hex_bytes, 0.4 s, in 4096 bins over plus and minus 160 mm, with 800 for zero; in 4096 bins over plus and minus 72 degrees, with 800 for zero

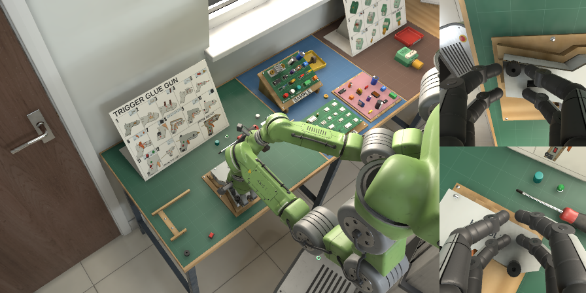R 64 1191 831, -49 85 21, 38 0 92, 6, tips 18 -11 147, 18 10 146, -18 12 147, -18 -11 147. L 70 1198 653, 6 100 4, -56 0 83, 27, tips 18 22 146, 18 -22 146, -18 -21 146, -18 21 147. Base. Camera 2009, 0 81 58, 100 0 0

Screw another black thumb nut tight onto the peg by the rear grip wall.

800800800800800800F488008008008008008008008008008008008007FD81D8007F4801733C87800800800800800800800800800800800800800800800
